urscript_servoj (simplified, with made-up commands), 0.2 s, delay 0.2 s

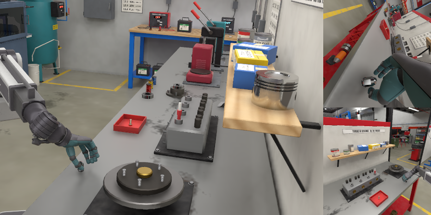R joints 88 81 92 47 -88 -133, 212 -551 27, 29 -29 -91, 83 55 9, 35, tips 15 23 122, 21 72 123, 4 72 123, -12 73 120, -28 75 107. Torso joints 691. Camera -241 -1651 660, 54 77 -33, 83 -56 6
servoj([1.5327, 1.4218, 0.092, 0.8209, -1.5363, -2.3156])
rq_move(160)
set_thumb([0.015, 0.023, 0.122])
set_index([0.021, 0.072, 0.123])
set_middle([0.004, 0.072, 0.123])
set_ring([-0.012, 0.073, 0.120])
set_little([-0.028, 0.075, 0.107])
set_torso([0.691])

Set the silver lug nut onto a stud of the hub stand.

servoj([1.5596, 1.4213, 0.088, 0.8174, -1.5554, -2.3342])
rq_move(159)
set_index([0.022, 0.072, 0.123])
